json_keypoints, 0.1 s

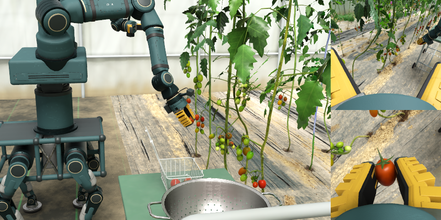R 581 -311 607, 54 -21 -82, -52 -84 -13, 22. L 486 421 908, 56 -82 -7, -83 -56 -4, 87. Camera 168 -1842 1126, 19 94 -29, 98 -20 2
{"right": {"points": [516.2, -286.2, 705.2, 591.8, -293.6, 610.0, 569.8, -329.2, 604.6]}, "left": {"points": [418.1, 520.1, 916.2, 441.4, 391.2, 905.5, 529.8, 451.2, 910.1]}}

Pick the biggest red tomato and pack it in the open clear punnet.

{"right": {"points": [500.1, -327.3, 717.4, 569.8, -348.8, 620.5, 548.4, -377.5, 618.1]}, "left": {"points": [417.9, 519.9, 915.9, 441.2, 391.0, 905.2, 529.6, 451.1, 909.8]}}
